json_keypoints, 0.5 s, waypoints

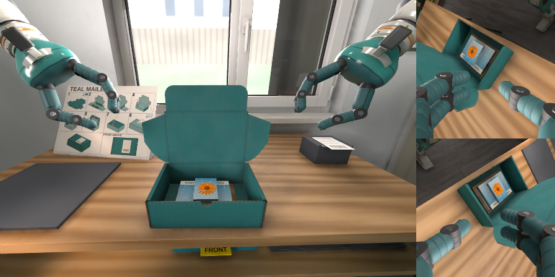R 504 -206 1009, -5 65 -76, 48 68 55, 35, tips 0 -27 145, 12 25 146, -12 25 147. L 504 208 1007, -7 -65 -76, -47 69 -55, 33, tips 0 24 144, 12 -26 146, -12 -26 146. Base. Head 0 20. Camera 201 0 1070, 94 0 -35, 0 -100 0
{"right": {"points": [510.2, -284.1, 1099.8, 491.1, -224.3, 993.9, 517.6, -187.1, 1024.4], "thumb": [0.0, -26.7, 145.5], "index": [11.5, 25.4, 146.5], "middle": [-11.5, 25.4, 146.6]}, "left": {"points": [512.3, 286.2, 1098.0, 491.8, 226.4, 992.7, 516.9, 189.9, 1021.8], "thumb": [0.0, 24.2, 144.3], "index": [11.5, -25.9, 145.9], "middle": [-11.5, -25.8, 145.7]}, "base": [0.0, 0.0, 0.000], "head": [-0.003, 0.357]}

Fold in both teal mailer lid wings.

{"right": {"points": [574.3, -273.1, 1048.1, 556.3, -157.7, 1008.9, 602.2, -153.5, 1039.3], "thumb": [0.0, -26.8, 146.0], "index": [11.5, 25.7, 147.0], "middle": [-11.5, 25.7, 147.1]}, "left": {"points": [579.2, 277.6, 1049.5, 559.2, 162.6, 1010.6, 605.0, 157.5, 1040.8], "thumb": [0.0, 26.2, 145.7], "index": [11.5, -26.0, 146.7], "middle": [-11.5, -25.8, 146.6]}, "base": [0.1, -0.4, 0.000]}
